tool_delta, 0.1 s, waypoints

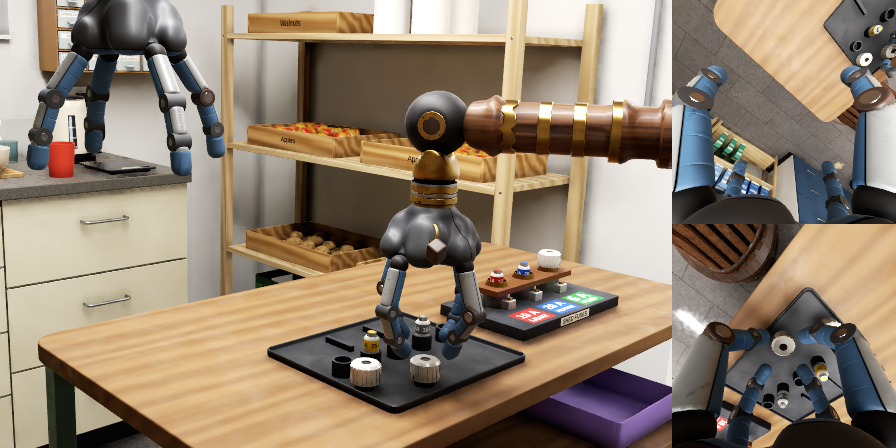R 131 362 1004, 0 100 0, -66 0 75, 64, tips 0 -41 179, 42 -1 179, 0 42 179, -41 0 179. L -230 114 919, 0 100 0, 76 0 65, 195, tips 0 110 179, 110 0 179, 0 -110 179, -110 0 179. Base. Camera 1283, 1 21 98, 100 -3 0

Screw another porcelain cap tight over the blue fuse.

R500500500500500500499t500500500i500500500m501500500r500500500 L500500500500500500500 B500500500
